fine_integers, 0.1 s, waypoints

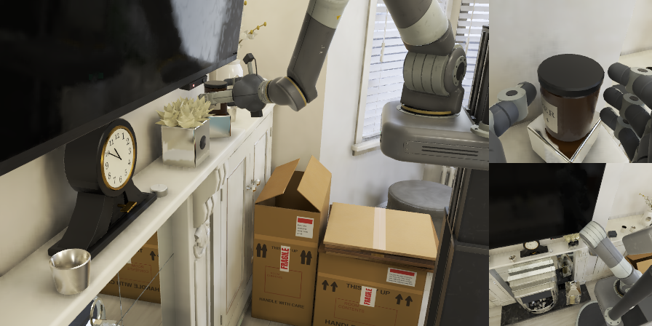R 616 -41 1205, 87 -44 -21, -45 -89 0, 79, tips 0 -53 176, 30 50 178, 0 50 178, -30 50 178. Camera 195 1231 1504, 24 -90 -35, -96 -27 2
61610,-4094,120546,21739,-5240,17660,7937,0,-5260,17599,3034,5036,17839,0,5007,17808,-3034,5016,17833

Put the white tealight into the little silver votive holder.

60180,-3335,120625,21695,-5296,17636,8064,0,-5319,17594,3034,5112,17838,0,5082,17807,-3034,5079,17833
